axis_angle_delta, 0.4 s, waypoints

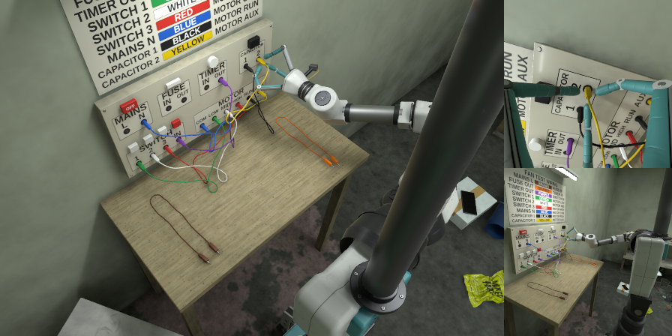R 739 -421 252, 100 0 -4, -4 23 -97, 30, tips 0 -22 168, 18 11 167, -18 10 167. Base. Camera -17 295 1036, 44 -41 -80, -66 -75 1

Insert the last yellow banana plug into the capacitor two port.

position: -6.1 -0.3 0.8; rotation: -0.20 0.86 -0.48 10.0; gripper: 3.5; thumb: 0.0 0.0 0.0; index: 0.1 0.1 0.0; middle: -0.4 0.3 0.0
base: 0.0 0.0 0.0
